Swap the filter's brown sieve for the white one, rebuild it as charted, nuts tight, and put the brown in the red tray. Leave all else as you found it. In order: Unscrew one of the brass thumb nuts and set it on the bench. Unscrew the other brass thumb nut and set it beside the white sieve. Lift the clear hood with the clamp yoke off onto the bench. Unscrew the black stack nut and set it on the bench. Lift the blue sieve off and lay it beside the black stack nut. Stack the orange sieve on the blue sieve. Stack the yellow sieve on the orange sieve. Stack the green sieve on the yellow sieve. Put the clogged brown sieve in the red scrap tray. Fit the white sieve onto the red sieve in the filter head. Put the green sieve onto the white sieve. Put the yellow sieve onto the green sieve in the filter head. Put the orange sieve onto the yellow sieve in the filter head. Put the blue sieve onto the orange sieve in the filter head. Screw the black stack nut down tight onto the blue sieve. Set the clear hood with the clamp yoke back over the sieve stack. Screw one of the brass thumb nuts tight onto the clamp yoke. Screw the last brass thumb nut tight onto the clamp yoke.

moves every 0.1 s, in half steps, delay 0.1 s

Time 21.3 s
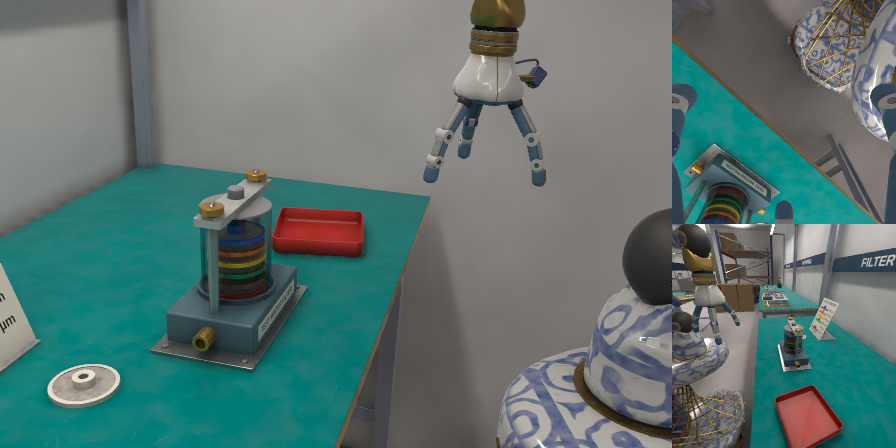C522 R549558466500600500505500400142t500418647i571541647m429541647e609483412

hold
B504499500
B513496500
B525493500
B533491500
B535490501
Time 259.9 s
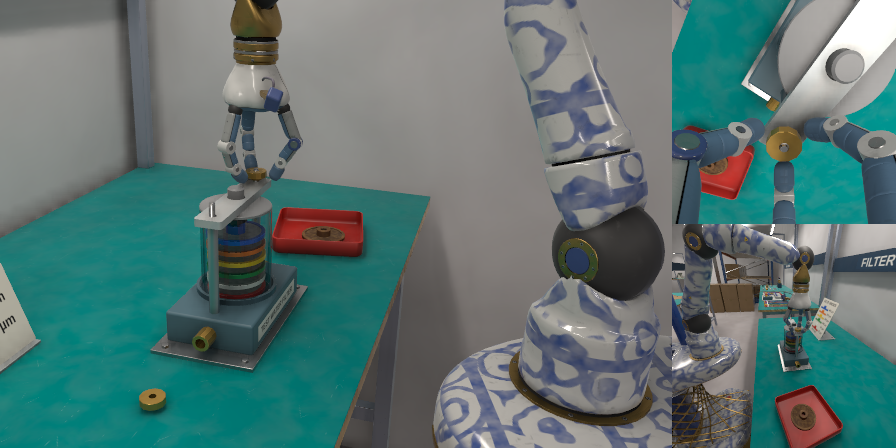C522 R473565474500600500400500506038t500473646i523514646m477514646e547491443

R500500500500376500500
R500500500500378500500
R500500500498378500500
R500500500498378500500e509510526
R500500500500378500500
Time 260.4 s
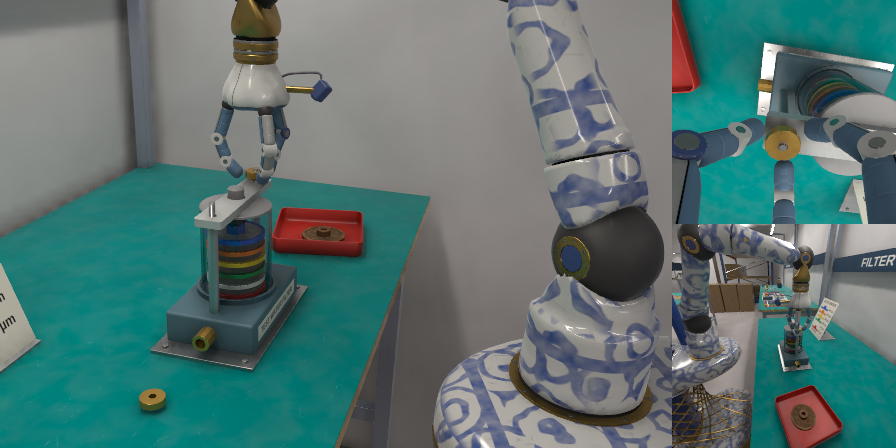C522 R473565474500600500462500407038t500473646i523514646m477513647e550494450

R500500500500378500500
R500500498500378500500
R500500500500382500500t500502500i498499500m503498500e510514531
R500500500500396500500t500504500i496498500m505497500
R500502502498418500500
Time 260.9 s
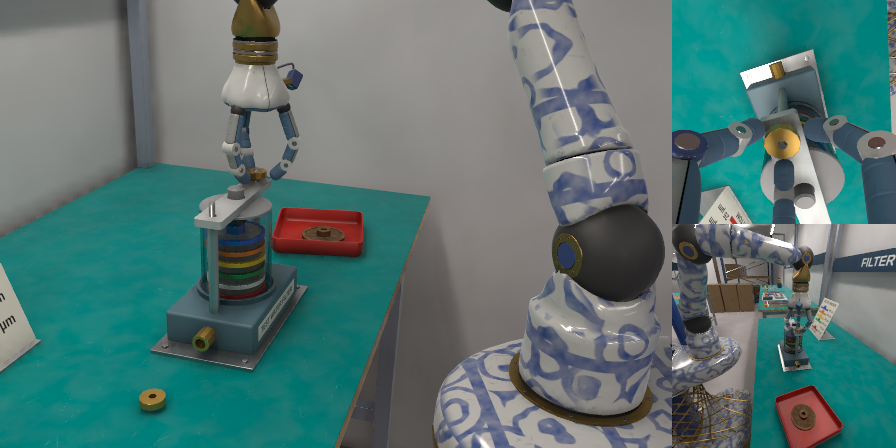C522 R473565474500600500556500417035t500474646i523513646m478513647e552496455

R500502500498452500500t500504500i496498500m504497499
Rt500504500i496497500
Rt500503499i496497498m505497498
Rt500507497i491494495m511494495
Rt500510495i487492493m515492492
Rt500510495
Rm514492493
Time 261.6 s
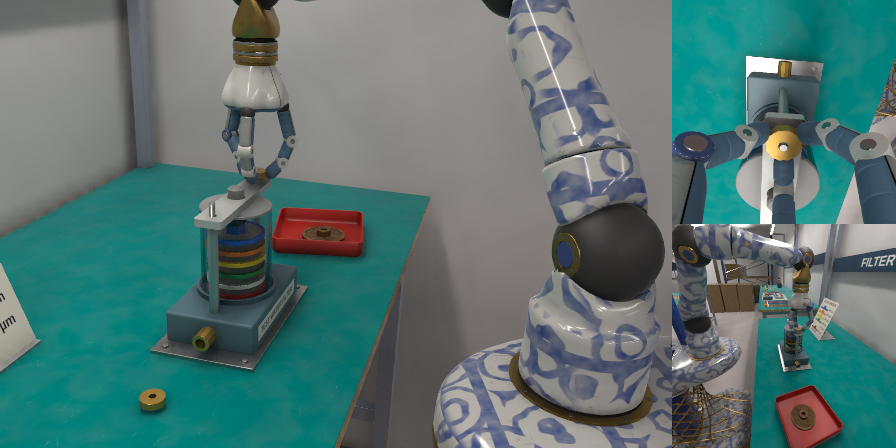C522 R473566474500600500578500437024t500479646i517510646m484509646e552498459

Rt500510496i487493494
Ri486493493
Ri486492493
Rt500511495m515491492
hold
R500500500502516500500t500512495i485492492m516491491
R500500500502546500500m516490491
R500500500500578500500i484491492
R500500500500604500500t500513494i484492491
R502500500500618500500t500514494i482491491m518489490
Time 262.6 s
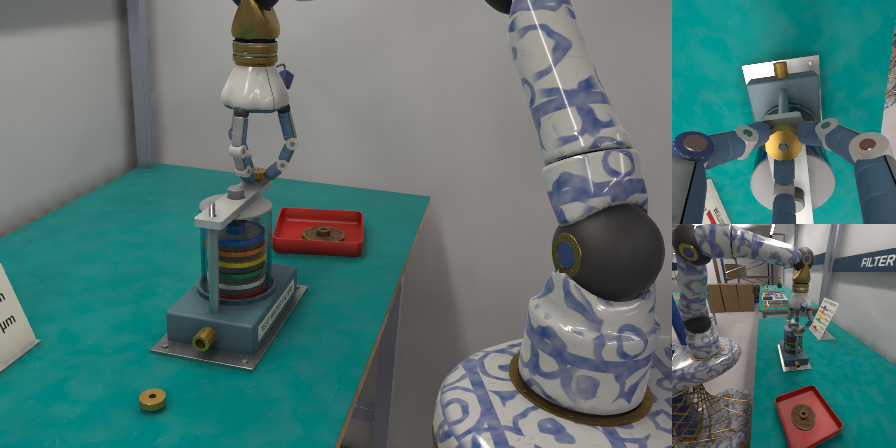C522 R473566474500600500555500416024t500479646i518510645m484509646e552496456

R502498500500620500500
R502498500500622500500i483491491e493492480
R502500500502624498500t500514493
R502500500500624498500
R502498498500622500500
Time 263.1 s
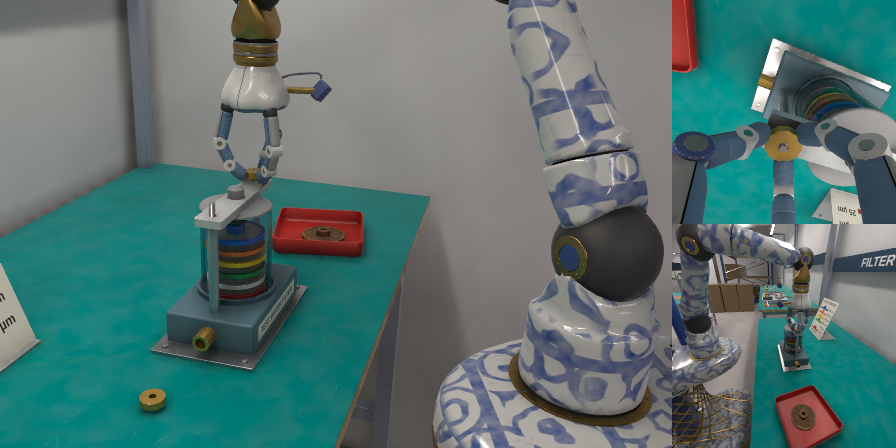C522 R473566474500600500450500413023t500480646i517510645m483509646e550493449

R502498498500622500500
R502500498502622500500
R502500498500624498500t500513494m519488489
R502498498500622498500e495498490
R502498498500622500500
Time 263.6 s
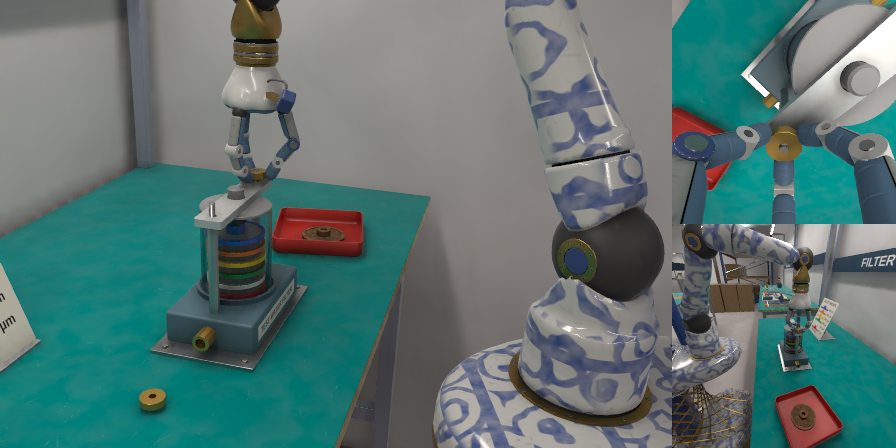C522 R473566475500600500402500519023t500480645i517511645m483510646e547492443

R502498498500622500500
R502500498500622500500
R502500498500622500500
R500498498500624500500
R500498498500622498500
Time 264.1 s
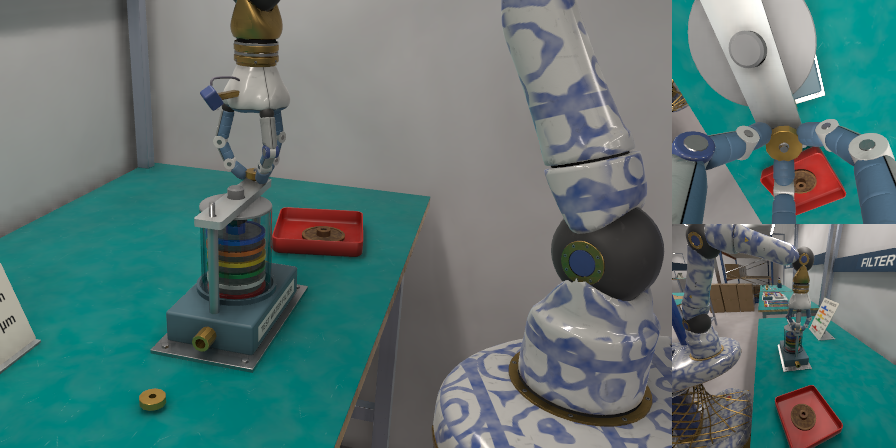C522 R473566475500600500463500593023t500480645i517511646m484510646e546491440

R500498498500622498500
R500498498502624500500e496498492
R500498498502624500500
R500498498502622500500
R500498498500612500500t500507497i491495496m510494495
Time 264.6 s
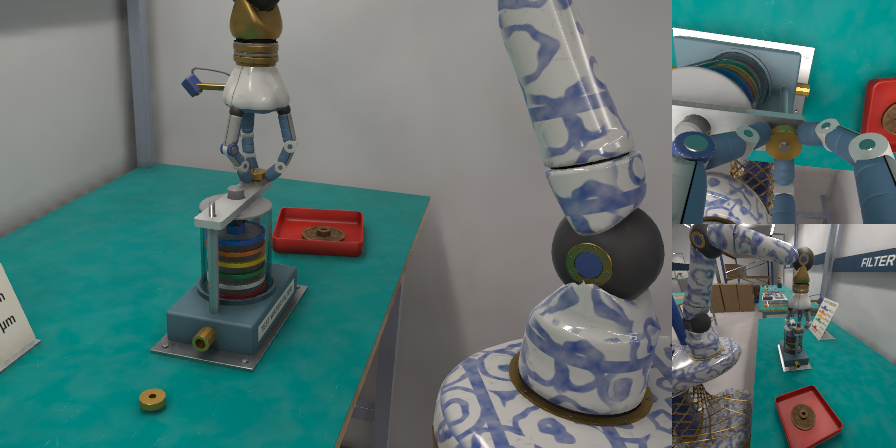C522 R473566474500600500568500573023t500480645i517510646m484509646e544490437

R500498500500594500500t500501500i499500500m500500501
Rt500499500i500501500m499500500
R500498500500484500500t500499500i501501500m498501500
R500500500500430500500t500498499i501501499m498500499
R500500500500396500500t500498499i502501499m498501499
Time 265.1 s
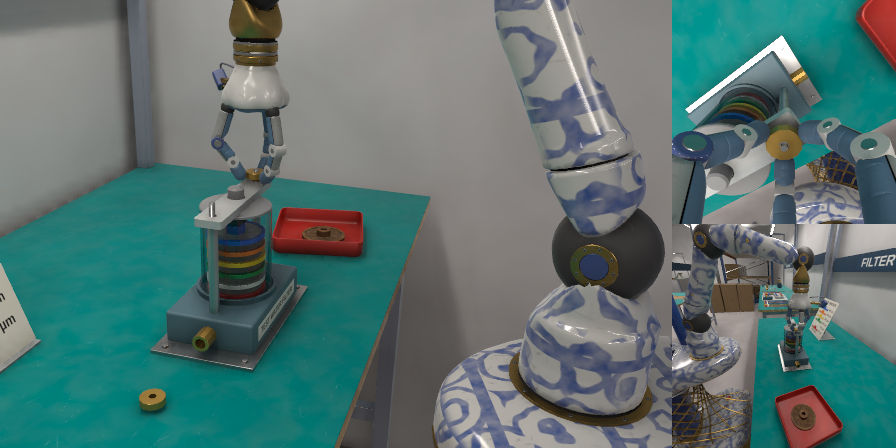C522 R473566474500600500597500525027t500478646i519511646m482511647e543490435

R500498500500382500500t500497500i502501500m498501500
R500498500500378500500t500499500i502501500e511500517
R500498500498378500500t500499500m497502500
R502500500498378500500t500499500i502501500m497502500
R500500500498378500500t500498501i502501501
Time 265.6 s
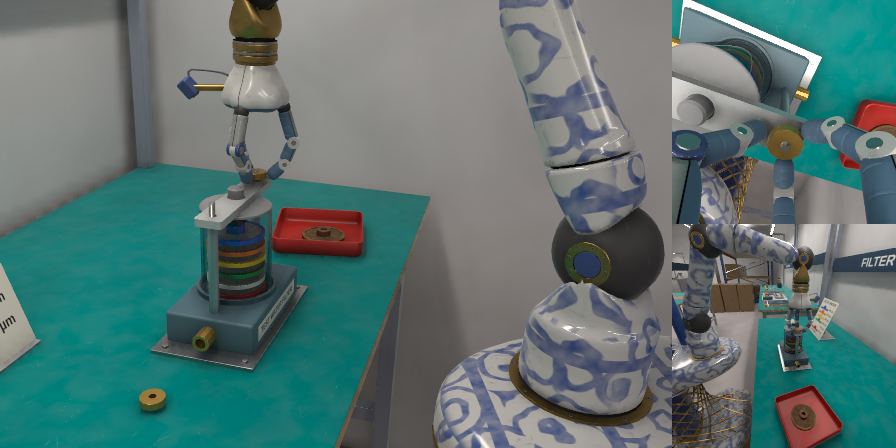C522 R473565474500600500517500599033t500475645i522513646m479512646e545491439

R500500500498376500500
R500500500498378500500
R500500500500378500500
R500500500500378500500e509504519
R500500500498378500500
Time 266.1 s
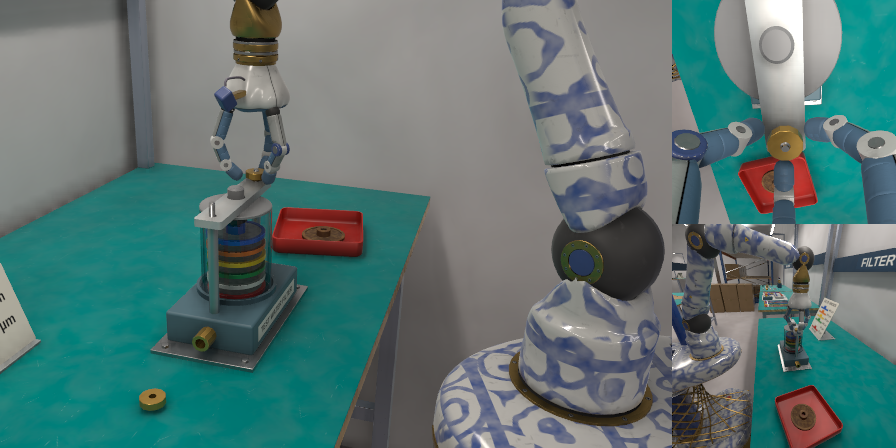C522 R473565474500600500418500558038t500473646i523514647m477513646e547491442

R500500500498378500500
R500498500498378500500
R500500500500376500500
R500500500500378500500
R500500498498378500500e511508525
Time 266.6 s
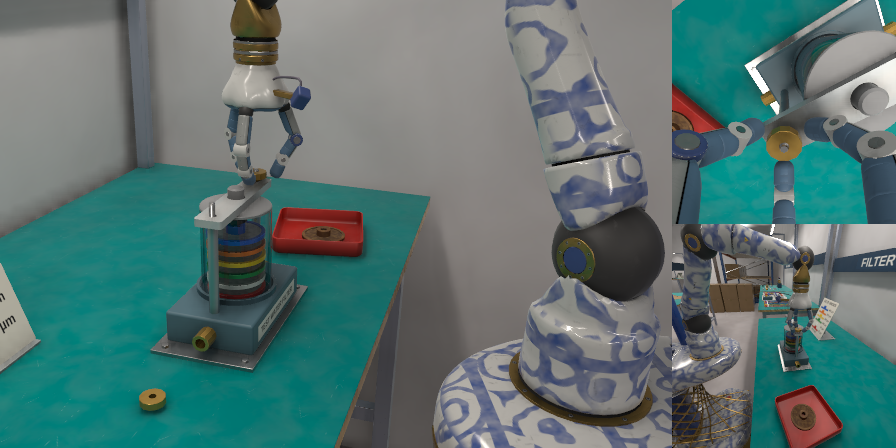C522 R473565474500600500408500461038t500473646i523514647m477513646e548492445

R500500500498378500500
R500500502500378500500
R500500500500378500500
R500500498498378500500
R500502500498378500500e510514533
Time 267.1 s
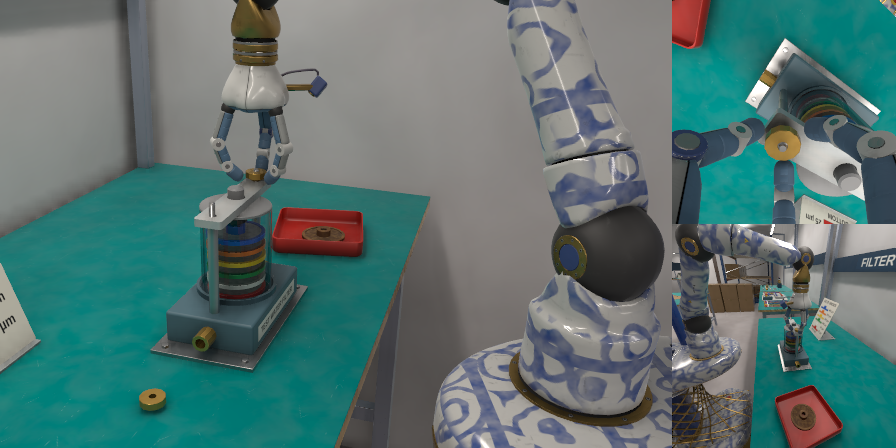C522 R473565474500600500495500400038t500473646i523514647m477513646e550494451

R500500500500388500500t500504500i496497500m504498500
R500500500500404500500
R500502500500436500500t500505500i495497500m504498500
R500502500500470500500t500505500i495497500m504498500
Rt500502499i497498498m503498499
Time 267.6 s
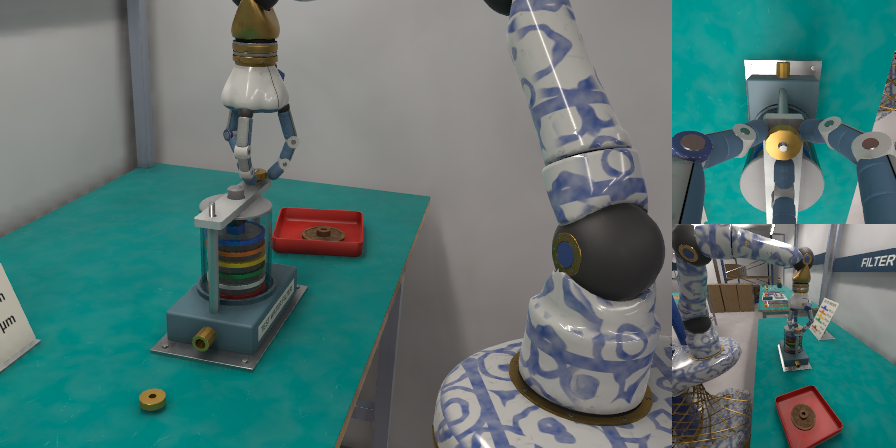C522 R473566474500600500577500437029t500478647i519511647m481511646e552497458

Rt500506497i491495495m508495496
Rt500511495i486492492m514492493
R500498500500518500500t500514494i484491491m516491491
R500498500500548500500t500510496i488493494m511494494
R500498500500578500500m511493494
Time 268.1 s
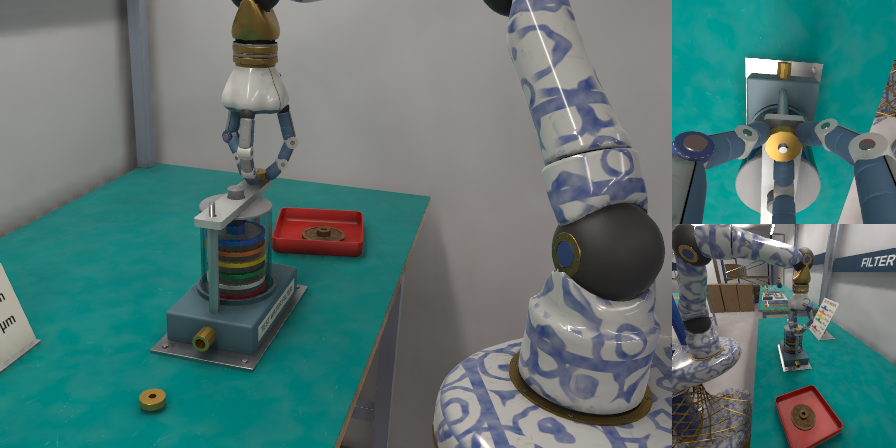C522 R473566474500600500572500430024t500479646i517509645m483510645e552497457

R500498500500604500500
R500498500500618500500t500510496i487493494m511492494e495490476
R502498500502622500500t500512494i485492492m513491492
R502498500502622500500t500514494i483491491m515489491
R502498500500622500500t500514493i482491490m516489490
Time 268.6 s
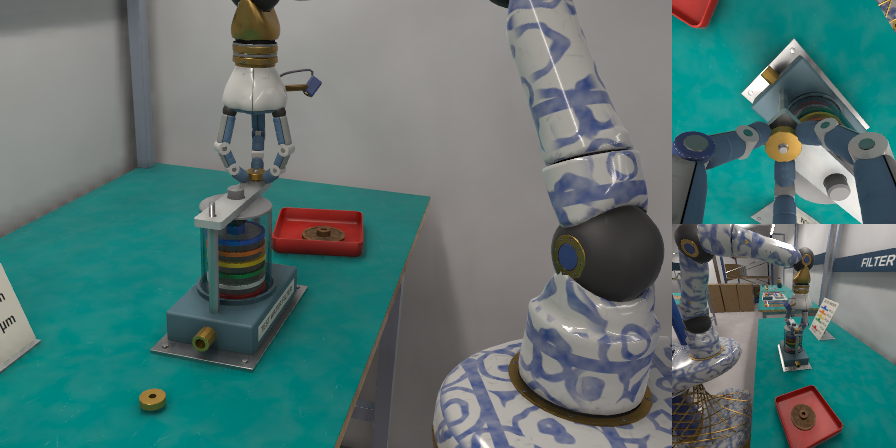C522 R473566474500600500493500400024t500479646i517509646m483510645e550494452

R502498500500624500500
R502498500500622500500
R502498498502622500500e495494486
R502498498502622500500
R502498500500622500500
